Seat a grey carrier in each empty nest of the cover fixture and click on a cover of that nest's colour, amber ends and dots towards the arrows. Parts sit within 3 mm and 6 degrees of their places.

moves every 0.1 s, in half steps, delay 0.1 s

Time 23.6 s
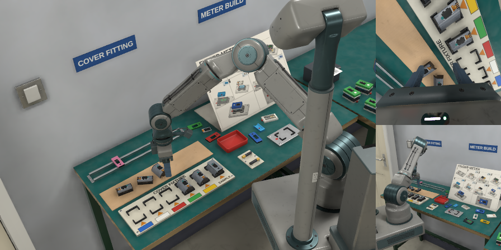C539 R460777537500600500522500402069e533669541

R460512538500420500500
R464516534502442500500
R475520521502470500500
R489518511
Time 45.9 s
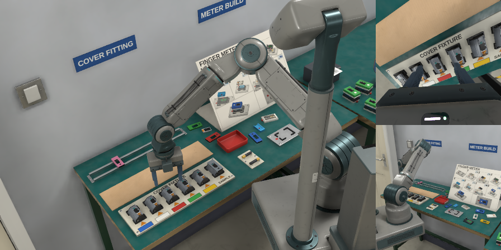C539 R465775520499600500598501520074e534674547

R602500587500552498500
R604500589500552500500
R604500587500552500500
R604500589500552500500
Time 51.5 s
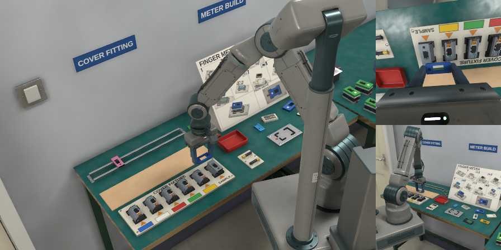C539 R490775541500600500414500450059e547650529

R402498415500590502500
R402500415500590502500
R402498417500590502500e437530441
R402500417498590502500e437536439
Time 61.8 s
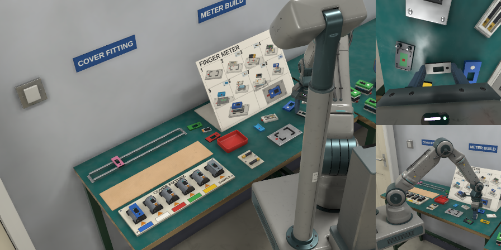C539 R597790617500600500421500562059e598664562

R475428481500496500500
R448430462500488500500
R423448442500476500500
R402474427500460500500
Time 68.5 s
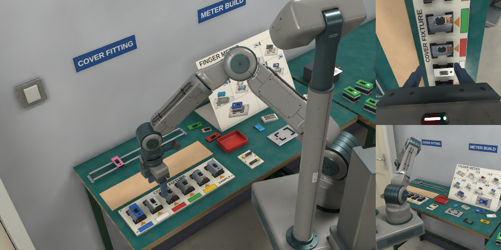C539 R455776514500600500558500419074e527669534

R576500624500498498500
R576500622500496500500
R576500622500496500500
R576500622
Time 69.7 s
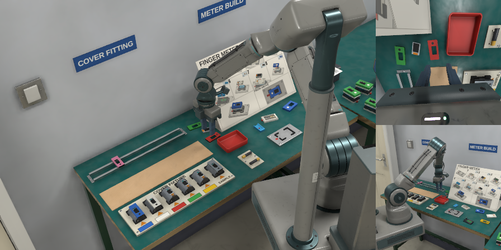C539 R499778585500600499562500422037e568669563

R511536517
R502518502
hold
R500500500
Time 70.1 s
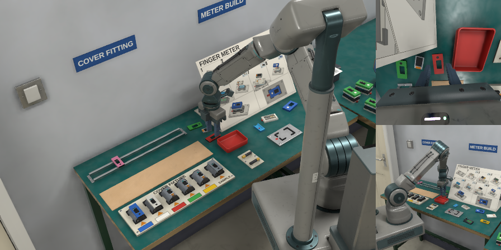C539 R502785591500600500563500423037e568673567

hold
hold
R498514500
R498528498
R498532498
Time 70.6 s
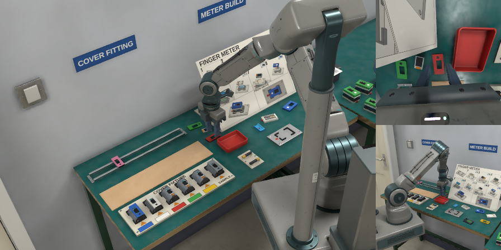C539 R502786591500600500563500422037e568674567

R498526498
R500514500
hold
hold
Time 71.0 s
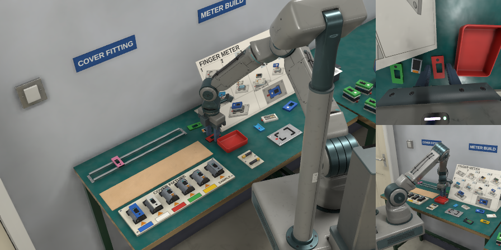C539 R502791590500600500563500423037e566677568

R500500500500500500463
R500500500
hold
hold
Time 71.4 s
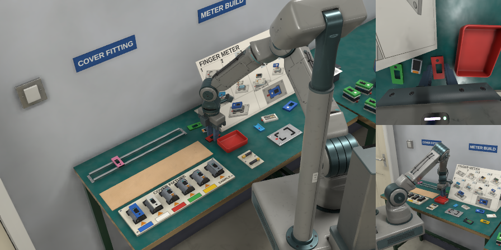C539 R501791590500600500563500422027e566677568

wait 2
R500486500
R500468498
R493440484500506500500
R482426465500514500500
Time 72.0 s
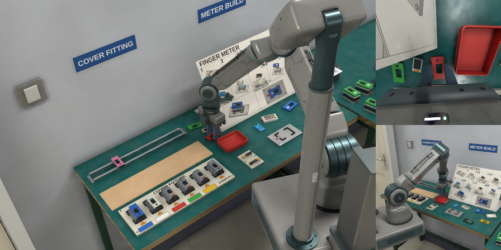C539 R502789590500600500563500422027e567675567

R463434430500538500500
R447458398498562500500
R436482379498578500500
R432492373498584500500e429470435
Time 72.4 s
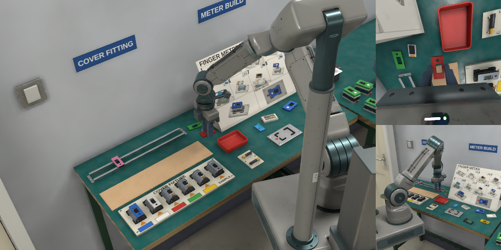C539 R495777578500600500543500410027e563665558

R434498371500588500500e427476431
R434500371500590502500
R434500369500590502500
R434498371498590502500
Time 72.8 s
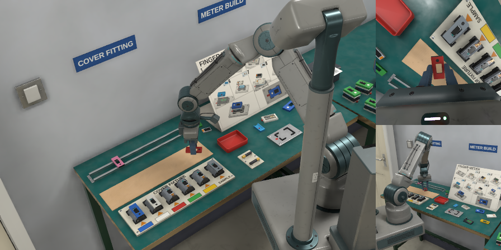C539 R482776553500600500485500401027e548659544

R434500371498590500500
R434502375498584500500
R442510387500564500500
R453520408500540502500
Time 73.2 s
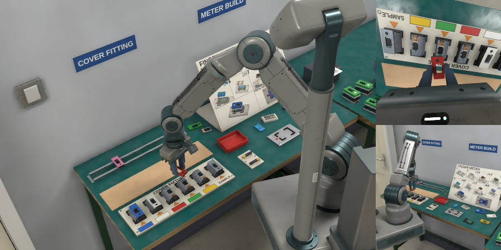C539 R469776527500600500431500427027e534658527

R473526445500520502500
R487526475
R498516494
R500506498
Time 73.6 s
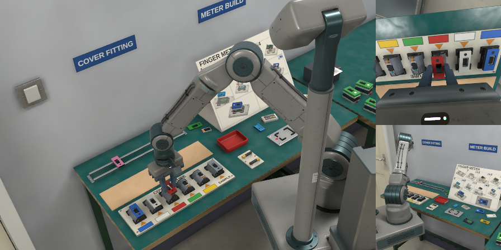C539 R463781514500600500419500442027e526661519

hold
hold
R502508500
R502516500
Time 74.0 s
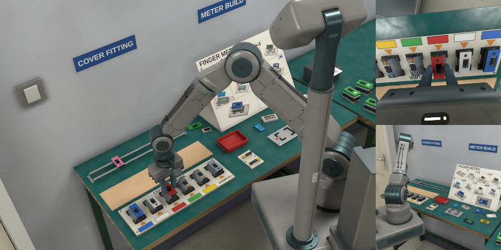C539 R463781514500600500419500442027e526661519

R502522500
R500522500
R502522500
R502526500
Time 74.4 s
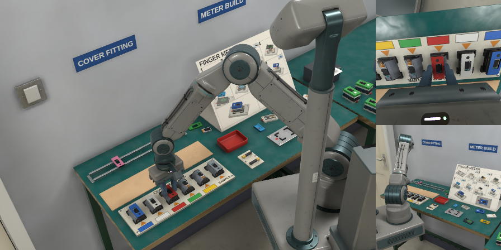C539 R463784514500600500419500442027e525663519

hold
hold
R502516500
R502508500
R502498500
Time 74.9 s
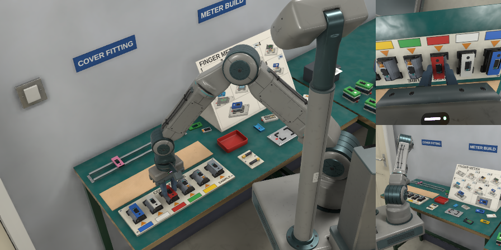C539 R463785514500600500419500442027e524663519

R502492500
R502490500
hold
hold
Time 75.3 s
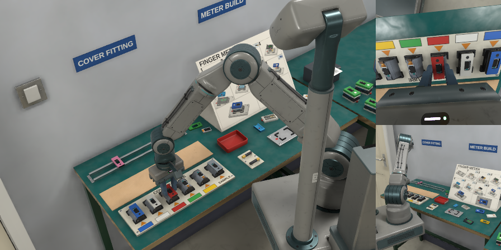C539 R463784514500600500419500442027e525663519

R500498500
hold
R500502500
R500506500
R500508500
hold
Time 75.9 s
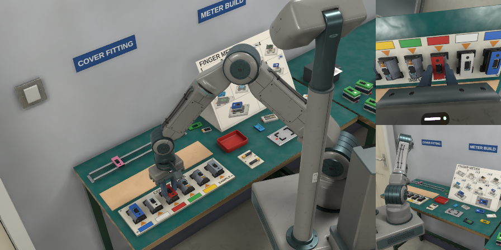C539 R463784514500600500419500442027e525663519

R500502502500502500515
hold
R502500500
hold
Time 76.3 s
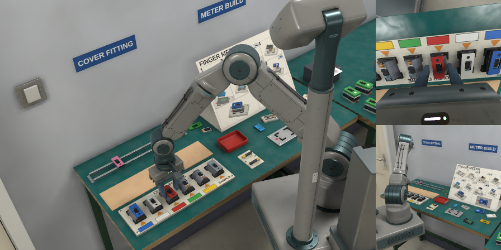C539 R463785514500600500418500442042e525663519

R500492500
R500480502
R503466516500498500500
R510456542498494498500
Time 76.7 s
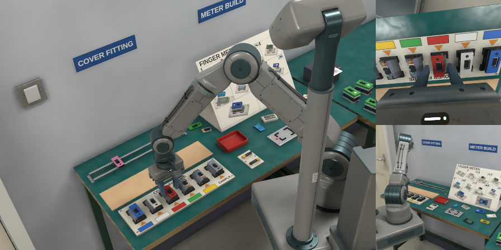C539 R463782515500600500418500442042e525662519

R518460575496482496500
R525476609492464492500e536510582
R532492627487448487500
R533500635487438483500
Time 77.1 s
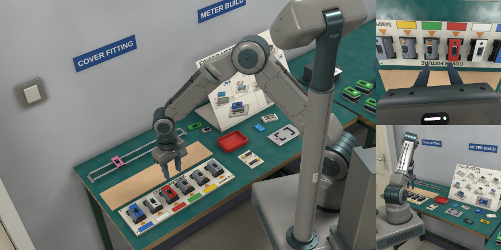C539 R467776531504600497429500429042e532660528

R534500632487434481500
R534500632491432480500
R535500636493432478500
R535498636495432476500
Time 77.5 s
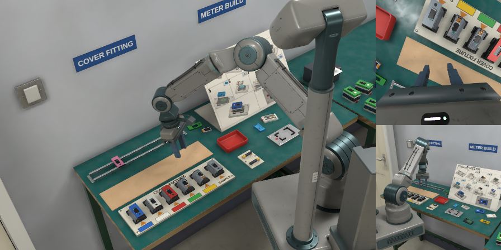C539 R473775557519598493467500405042e535670545

R535498636499432476500
R535498638501432478500
R533500639503434478500
R529502639507436478500
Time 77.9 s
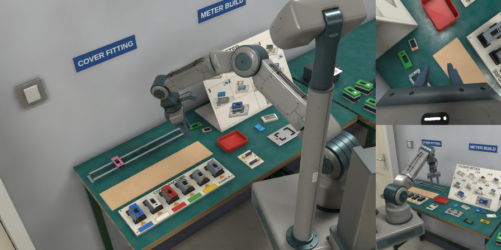C539 R480775585535594504513499401042e534681553

R526516625507446482500e493550522
R519532597506462490500e499548524
R513542563504480494500
R503538530
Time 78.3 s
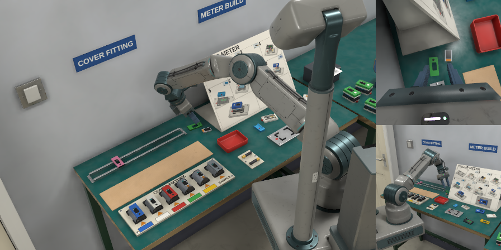C539 R485779608540590519544499410042e533691558

R498526508
R498512500502500502500
hold
hold
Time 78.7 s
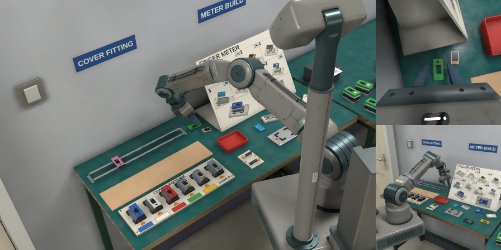C539 R485784610541589520545500411042e531696559

hold
R500516502500502500500
R500530504500504500500
R500538504
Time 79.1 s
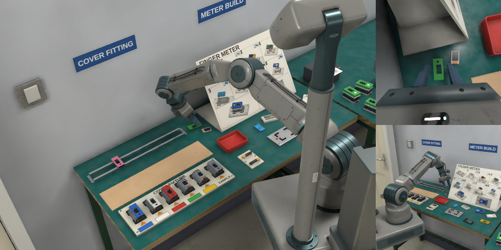C539 R485786610541589520545500410042e531696559

R500528502
R502514500
hold
hold
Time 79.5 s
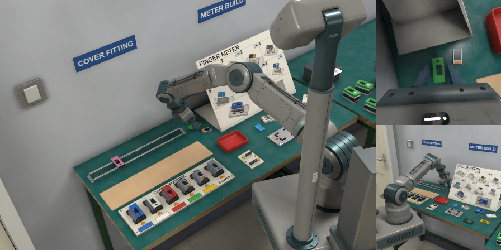C539 R485791610541589520544500410042e530700560

R500500500500500500460
R500500500500500500460
R500500500500500500472
hold
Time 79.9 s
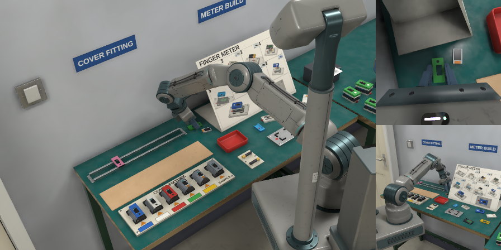C539 R485791610541589520544500410027e530700560

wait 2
R500486500
R500470496500502500500
R499442484500506500500
R498426462500512500500
R494434422500532500500
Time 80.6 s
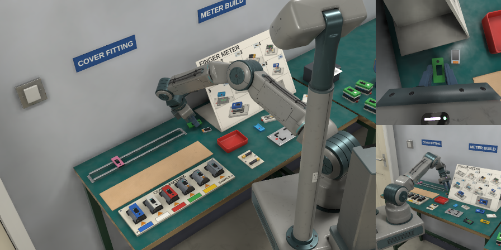C539 R485785609541589519542500409027e531697559

R492456384500552500500
R491482360498568500500e495466476
R489494350498574500500e497472478
R489500348498578500500
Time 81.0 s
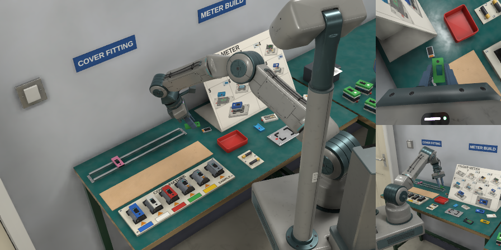C539 R483775590545589507513501401027e531686554

R487502348498578500500
R485500349498580502500
R485502349498580502500
R483500349498578500500
